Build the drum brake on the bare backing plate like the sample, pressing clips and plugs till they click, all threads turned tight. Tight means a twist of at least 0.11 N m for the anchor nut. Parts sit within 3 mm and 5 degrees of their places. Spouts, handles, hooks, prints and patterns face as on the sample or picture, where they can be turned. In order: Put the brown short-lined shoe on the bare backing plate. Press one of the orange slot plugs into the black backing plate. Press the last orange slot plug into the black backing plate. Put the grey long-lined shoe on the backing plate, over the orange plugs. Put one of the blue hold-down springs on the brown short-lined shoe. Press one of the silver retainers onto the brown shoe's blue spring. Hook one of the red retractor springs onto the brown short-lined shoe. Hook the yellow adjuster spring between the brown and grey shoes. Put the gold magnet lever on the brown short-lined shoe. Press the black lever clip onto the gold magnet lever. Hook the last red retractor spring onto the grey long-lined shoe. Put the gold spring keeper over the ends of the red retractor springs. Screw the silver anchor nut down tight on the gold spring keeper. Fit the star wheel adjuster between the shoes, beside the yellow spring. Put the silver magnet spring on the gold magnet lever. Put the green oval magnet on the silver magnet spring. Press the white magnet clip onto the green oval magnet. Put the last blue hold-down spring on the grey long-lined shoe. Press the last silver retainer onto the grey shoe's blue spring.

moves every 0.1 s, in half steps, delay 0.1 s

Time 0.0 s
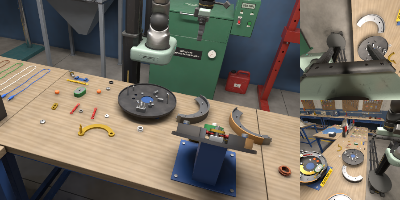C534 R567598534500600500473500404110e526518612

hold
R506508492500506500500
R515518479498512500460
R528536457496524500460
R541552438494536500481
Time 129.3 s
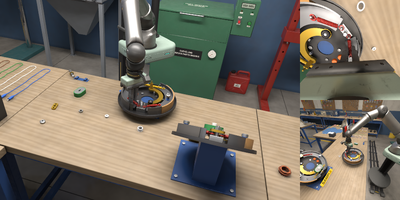C534 R493660483497600498424497435010e482552559

hold
hold
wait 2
R500492500
R500484500
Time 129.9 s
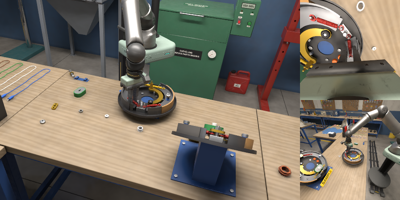C534 R493660483497600498424497435016e482552559

R500476500502500496500
R500474500504500495500
R498482501
hold
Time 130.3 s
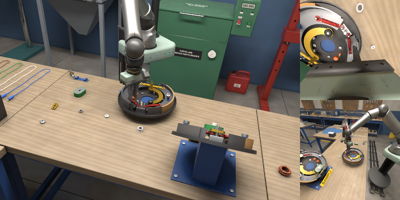C534 R493655483500600499424499435016e481551560

hold
hold
R487496500500502500500
R467490499500508500522
R434492502500516500500
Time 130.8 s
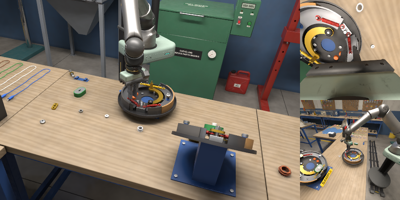C534 R492654483500600500423500436016e480551561

R406498505500522500500
R392500505502526499500
R389500505500528500500
R391500504500526500500
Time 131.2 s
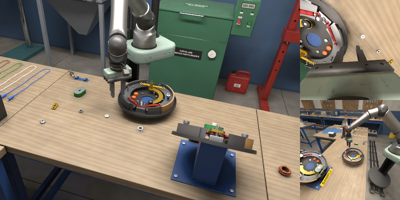C534 R473653484500600500414500449038e473551563

R392500505500526500500
R391500504500528500500e455522506
R392500505500526500500e454526505
R391502504500526500500e457530502
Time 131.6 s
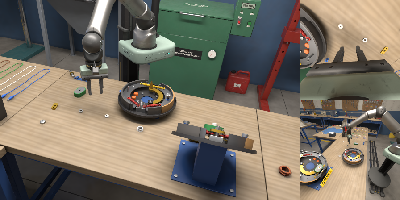C534 R448653485500600500405500468038e464555564

R394506504500526500500
R392512505498526501500
R394520504498526501500
R401534504501524502500
